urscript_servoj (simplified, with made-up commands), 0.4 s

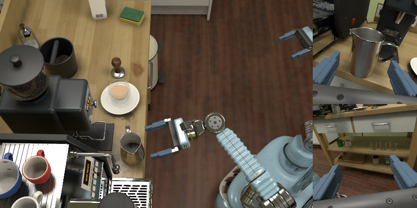R joints -33 -18 -55 97 46 88 83, 380 -314 852, 37 91 -19, 93 -37 5, 94. L joints 6 -16 17 96 95 -69 71, 415 463 977, 52 82 -24, 85 -53 2, 94. Torso joints 160. Camera 1 809 2121, 38 -35 -86, -69 -73 -2
right: servoj([-0.5692, -0.3066, -0.9537, 1.7017, 0.8107, 1.5346, 1.4483])
right: rq_move(0)
left: servoj([0.1117, -0.2872, 0.2883, 1.6674, 1.6615, -1.1988, 1.2427])
left: rq_move(0)
set_torso([0.160])

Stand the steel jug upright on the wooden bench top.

left: servoj([0.0886, -0.3163, 0.3535, 1.6858, 1.6766, -1.2882, 1.2385])
